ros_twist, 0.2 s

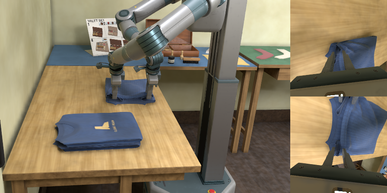R 315 95 48, 0 -43 -90, 0 -90 43, 31. L 498 93 48, 0 -45 -89, 0 -89 45, 31. Base. Camera 609 1775 710, -15 -92 -37, -99 14 5

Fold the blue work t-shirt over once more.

right_twist: {linear: {x: 0.003, y: -0.003, z: 0.110}, angular: {x: 0.51, y: 0.01, z: 0.00}}
right_gripper: {position: 0.034}
left_twist: {linear: {x: -0.003, y: 0.002, z: 0.110}, angular: {x: 0.53, y: -0.04, z: 0.00}}
left_gripper: {position: 0.034}
cmd_vel: {linear: {x: 0.000, y: 0.000}, angular: {z: 0.00}}
